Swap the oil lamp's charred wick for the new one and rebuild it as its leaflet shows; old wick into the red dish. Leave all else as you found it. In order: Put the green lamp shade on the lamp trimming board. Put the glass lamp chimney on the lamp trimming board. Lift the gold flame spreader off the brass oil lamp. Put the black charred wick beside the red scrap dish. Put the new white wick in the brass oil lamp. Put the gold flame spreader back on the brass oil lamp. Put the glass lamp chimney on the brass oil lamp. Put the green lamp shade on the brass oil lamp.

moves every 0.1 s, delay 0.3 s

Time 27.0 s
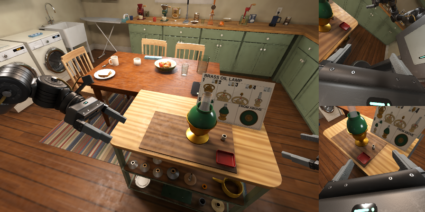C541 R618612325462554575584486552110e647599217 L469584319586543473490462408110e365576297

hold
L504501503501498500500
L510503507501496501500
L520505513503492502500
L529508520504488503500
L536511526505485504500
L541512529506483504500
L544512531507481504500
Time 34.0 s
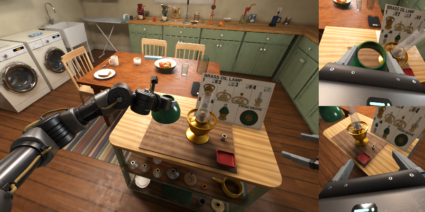C541 R618611324462554575584486552110e647598217 L508615387543553573586500449079e415592320

L498558499
L498552499
L499544499
L499533499
L500524499
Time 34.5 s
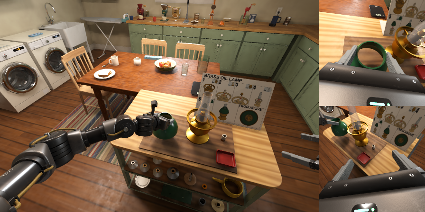C541 R618611324462554575584486552110e647598217 L507643387543553573586500449079e414603314

L500516500
L500512499
L500506499
L500502500500499500500
hold
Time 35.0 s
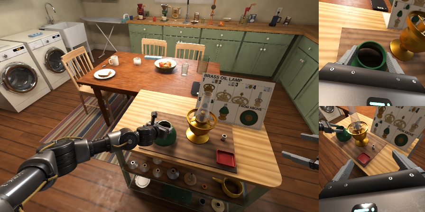C541 R618611325462554575584486552110e647598217 L507657387543553573586500449079e417609311

hold
hold
L500501500500500500526
hold
hold
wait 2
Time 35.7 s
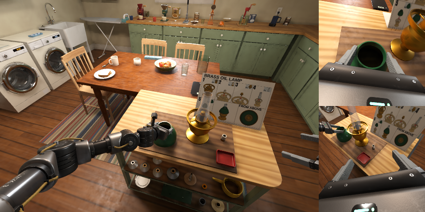C541 R618611325462554575584486552110e647599217 L507658387543553573586500450083e418610311

hold
L498495498
L497489495
L495478491
L494468486
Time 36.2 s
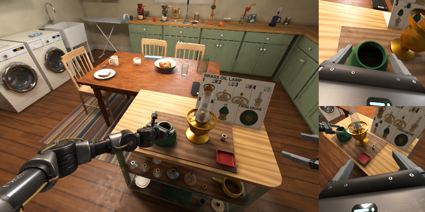C541 R618611325462554575584486552110e647599217 L507658387543553573586500450105e417609311

L497457487500500500470
L505449490
L514445495
L520445499
L525446501
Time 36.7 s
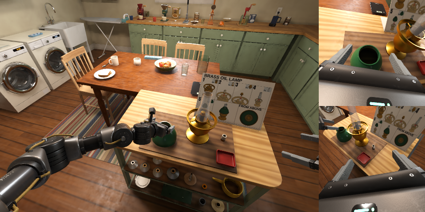C541 R618611325462554575584486552110e647599217 L506640381543553574587500450096e411604313

L528447501500501500500
L532452501499502501500
L539457502499503500500
L546463502500504500500
L551472501500506500500
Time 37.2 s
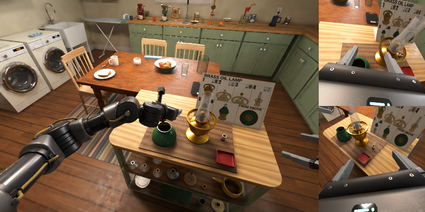C541 R618611325462554575584486552110e647599217 L519613381544553573586500449075e425594321

L552479501500507500500
L548487501500506500500
L539492501500505500500e531489499
L528495500500504500500
L516497500
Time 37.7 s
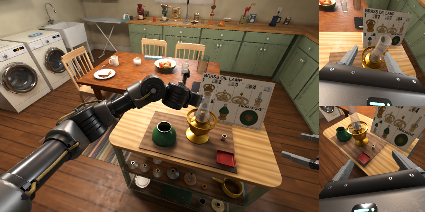C541 R618611325462554575584486552110e647598217 L543599382550553568580500441075e447582325

hold
hold
L499500500
hold
L500501500
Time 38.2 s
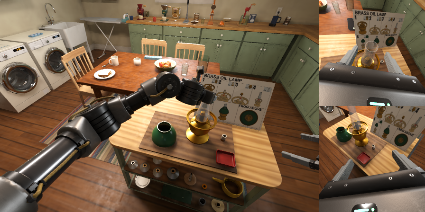C541 R618612325462554575584486552110e647599217 L552598382553553566578500438075e454580324

L502506503
L504512506
L507519510
L510523512
L511526513
L510525512
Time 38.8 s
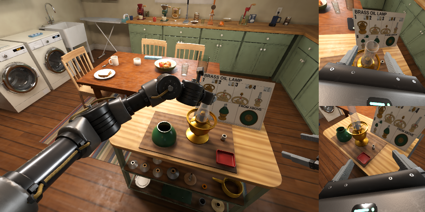C541 R618611325462554575584486552110e647599217 L553601384552553566578500438075e455581323

L507521510
L505514507501501499500
hold
L500502500
hold
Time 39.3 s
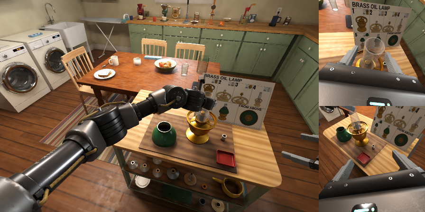C541 R618612325462554575584486552110e647599217 L558613390553553566578500438075e460583321

L500500500500499500468
hold
hold
hold
hold
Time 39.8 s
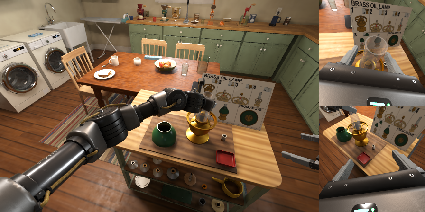C541 R618611325462554575584486552110e647599217 L558615390553553566578500438075e461583321

hold
hold
hold
L500492500500500500493
L500484500
L500472500
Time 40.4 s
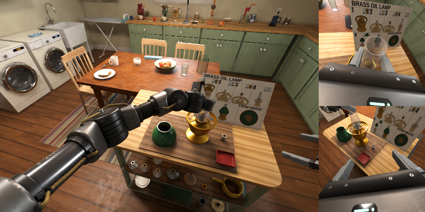C541 R618611325462554575584486552110e647599217 L558615390553553567578500438045e461583321

L498465500500500500504
L492458505500499500500
L483460512500498500500
L469476522500495500500
L458496530500493500500e479501505
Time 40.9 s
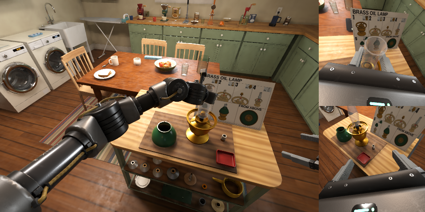C541 R618612325462554575584486552110e647599217 L557601391553553567579500438045e460576323

L452509534500492500500
L453512534500492500500
L454515532501493500500
L457520530501493500500
L462530527500493500500
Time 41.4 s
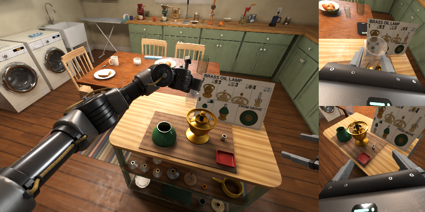C541 R618612324462554575584486552110e647599217 L538598406545553572585500448045e450574326

L469538522500494500500
L476547516500496500500
L485552510500497500500
L493554505
L498554501501499500500
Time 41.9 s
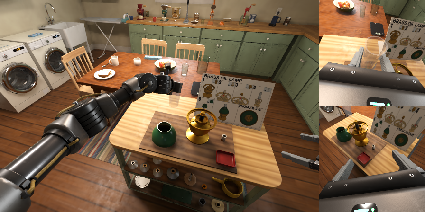C541 R618612324462554575584486552110e647599217 L521612418537553576590500456045e444579326

L499550500501499500500
L499541499
L499530499
L500521499
L500515499
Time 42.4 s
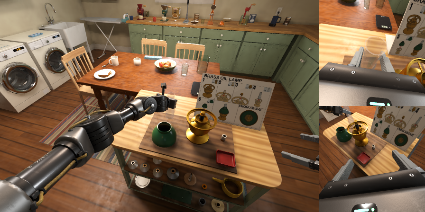C541 R618612324462554575584486552110e647599217 L517641420535552578591500459045e450592320

L500511499
L500507499
hold
hold
L500501500499500500530
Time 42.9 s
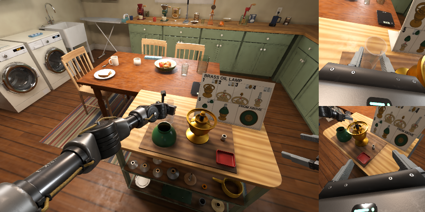C541 R618612325462554575584486552110e647599217 L517649420535552578591500459045e454594318

hold
hold
hold
hold
hold
L500498499
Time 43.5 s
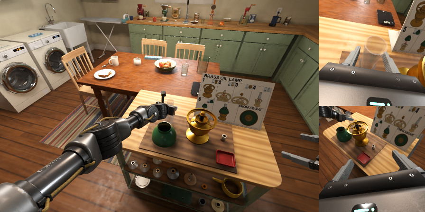C541 R618612325462554575584486552110e647599217 L517649420535553577591500459075e455594318

L498495495
L495490490
L491484484
L490477477
L495471469500501500500e458506500
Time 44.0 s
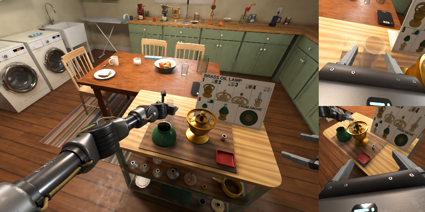C541 R618612325462554575584486552110e647599217 L516647418535553577591500459075e449595319

L504470465500503500471
L522475467500505500500
L538481471500507500500
L547486473500508500500
L548487474500508500500
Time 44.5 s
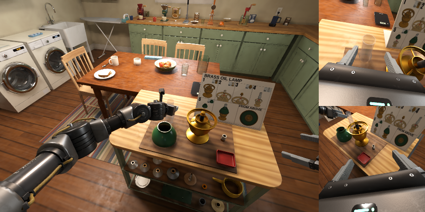C541 R618611325462554575584486552110e647599217 L517634404538552576590500456063e433597320

L547487474500509500500
L545488474500508500500
L540489477500507500500
L534491480499506500500
L525493486499505500500
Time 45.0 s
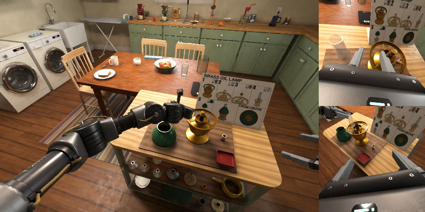C541 R618612325462554575584486552110e647599217 L541627390548552570583500444046e444595320

L516495491500503500500
L507497496
L502499498500501500500
hold
hold
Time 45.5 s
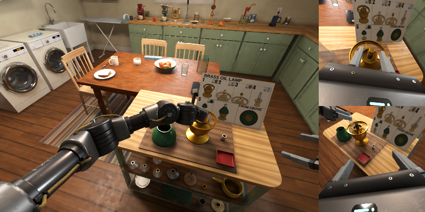C541 R618612325462554575584486552110e647599217 L553624383553553567578500438046e452593320

hold
L502505503
L505510507
L508515510
L509517512
L509516510
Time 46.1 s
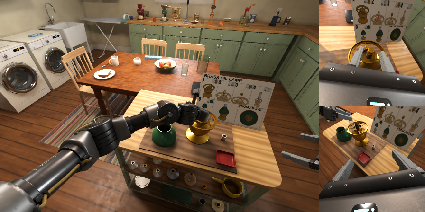C541 R618612325462554575584486552110e647599217 L553625384553553566578500437046e454593319

L506511508
L503506504
hold
hold
L499500499500500500472
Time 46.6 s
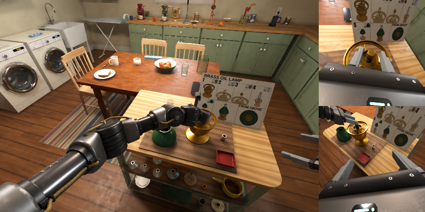C541 R618612325462554575584486552110e647599217 L557632389553553566578500437046e460593317

hold
hold
L500499500
hold
hold
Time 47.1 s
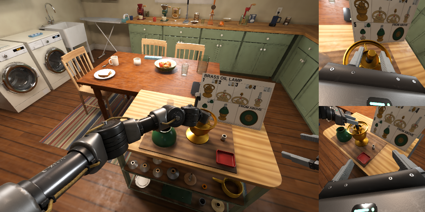C541 R618612325462554575584486552110e647599217 L557632389553553566578500437046e460593317

hold
hold
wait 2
L500494500500500500493
R499500501500500500493 L500487500
R493500505500501500500 L500480500
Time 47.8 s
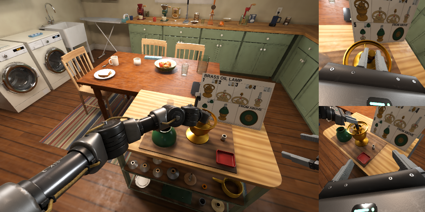C541 R618612325462554575584486552110e647599217 L557632389553553566578500437020e460593317

R486501510499503501500 L497476500
R476502518499505502500 L484476503500498500500e485497506
R467503526499507502493 L468482506500496500500
R460504532499508502500 L454491508500495500500
R455504535498509503493e498502551 L446497510500494500500
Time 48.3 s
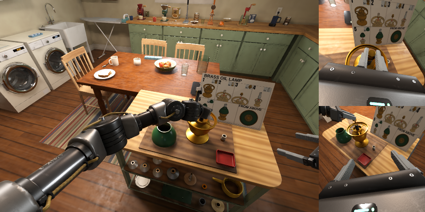C541 R612612329464554576586488549103e647598222 L555622389552553567579500438020e457589320

R454505535498510503500e489511560 L442501510500493500500
R454505536498510503493e480519566 L444502509500493500500
R454506536498509503500 L449502508500494500500
R455506537498508503493 L457501507500495500500
R456508538499508503500 L468501505500496500500
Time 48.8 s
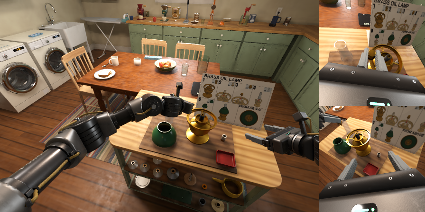C541 R591615346475556579594494535082e645602248 L529620394545553572585500447020e436593322

R458510539499507502493 L479501503
R461514540499506502500 L490500502500499500500
R465517541499505501493
R471519538499503501500 L500500500
R478518534500502501493
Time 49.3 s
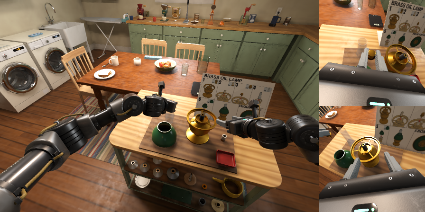C541 R569620366482557580598499522068e624612277 L514621396541553575588500452020e425594320

R485515525
R490511517501500500493
R496505508
R500502502500500500500
hold
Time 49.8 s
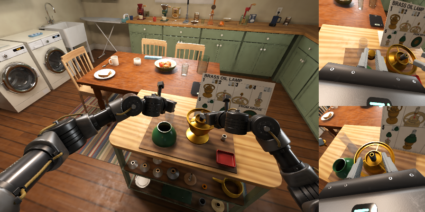C541 R558628382484557580598500519047e610619284 L514621396541553575588500452020e425594320

R501499500
hold
R500502502
R499508506
R498514510
R497519514
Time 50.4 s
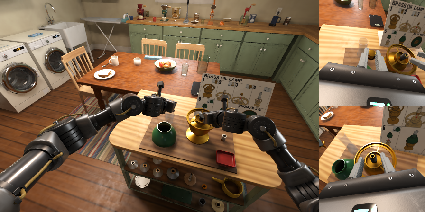C541 R558629383484557580598500519047e609619284 L514621396541553575588500452020e425594321

R497519514
R498516512501501500500
R498510507e495505499
R499505502e496504499
hold
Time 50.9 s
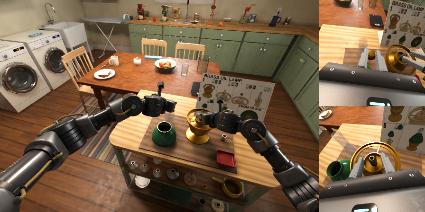C541 R556637389484558580598500519047e607620285 L514621396541553575588500452020e425594320

hold
R500500500500500500475
hold
hold
hold
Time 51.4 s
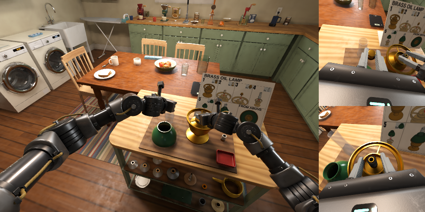C541 R556638390485557581598500518047e606621284 L514621396541553575588500452020e425594321

hold
hold
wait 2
R499491500500500500493
R499483500
R500476500
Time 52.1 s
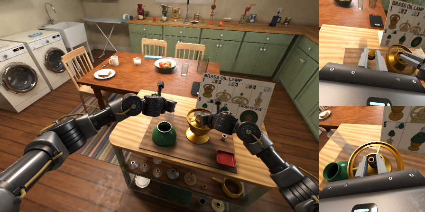C541 R556638391485557581598500518024e606621284 L514621396541553575588500452020e425594321

R501474499500500500504
R502469496
R506469491
R516484476500499500500e511499492
R526504462e524507472
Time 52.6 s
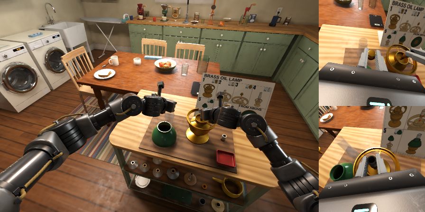C541 R556628390485557581598500518024e606618288 L514621396541553575588500452020e425594321

R531517455499499500500e532511457
R531522455500499500500e533510450
R527529459e528512444
R524536463500499500500e521515441
R522542467500499500500e513516440
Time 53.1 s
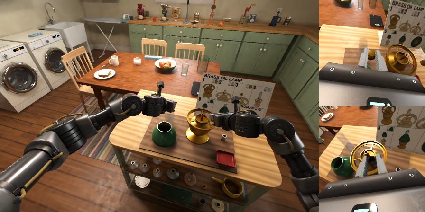C541 R568628372484557581598500520024e617620274 L514621396541553575588500452020e424594321

R520546471500499500500e506516442
R519548473
R517548475
R512545482
R506541489
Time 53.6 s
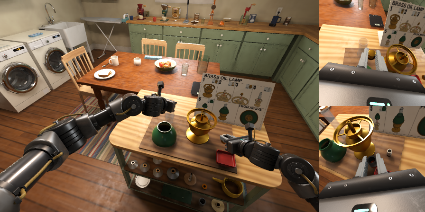C541 R578647357482557580598500521024e624626251 L514621396541553575588500452020e424594321

R502532496
R500523499
R500517500
R500513499
hold
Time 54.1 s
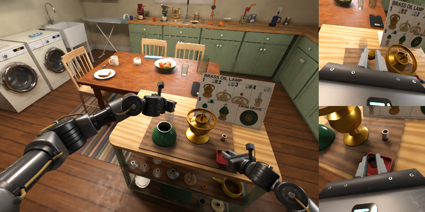C541 R583668350482557580598500521024e620632234 L514621396541553575588500452020e425594321

R499502500
hold
R500500500
hold
R500500500500500500523
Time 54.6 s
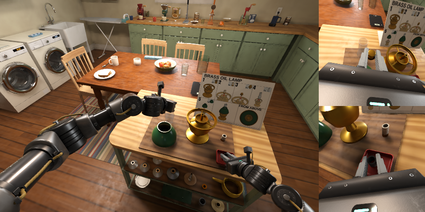C541 R583671350483557580598500521024e618633234 L514621396541553575588500452020e425594321

hold
hold
hold
R500495499
R500488497e503498498
R503479498500501500504e506495500
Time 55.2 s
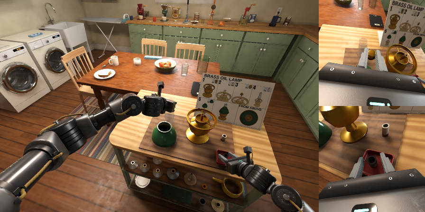C541 R583671350483557580598500521047e618633234 L514621396541553575588500452020e425594321

R505470504500502500500e510492506
R510473519500505500500e504496519
R514488538500510500500e490504532
R516501547500512500500e480509538
R515505547500512500500
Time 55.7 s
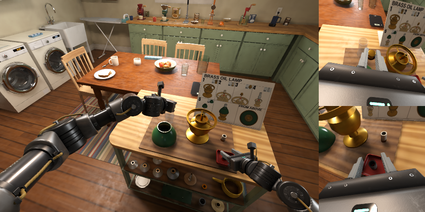C541 R585661353485557581598500518051e621631237 L514621396541553575588500452020e425594321

R511504537500509500500
R508503525500507500500
R505501514
hold
hold
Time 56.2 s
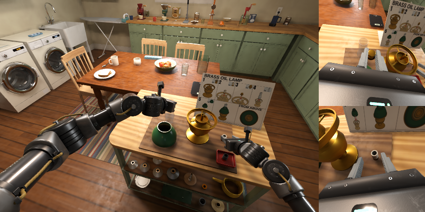C541 R592662372499557582600500501051e613633251 L514621396541553575588500452020e425594320

hold
R500500500
R500501501
R500505504
R500511507
R501517512
R500520515
